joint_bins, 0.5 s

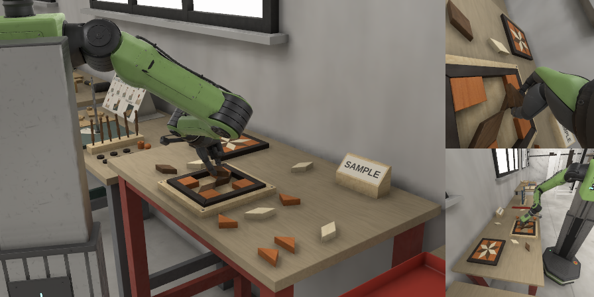R joints -34 57 122 -73 58, 317 -451 69, -13 -36 -92, 90 -43 4, 18, tips 16 24 124, 16 70 125, 7 45 63, -10 43 56. Torso joints 812. Base. Camera -1179 -304 683, 93 -11 -34, -13 -99 -4

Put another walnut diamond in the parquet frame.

127 129 129 128 130 8 128 128 128 128 128 128 128 128 128 128 128 128 128 99 128 135
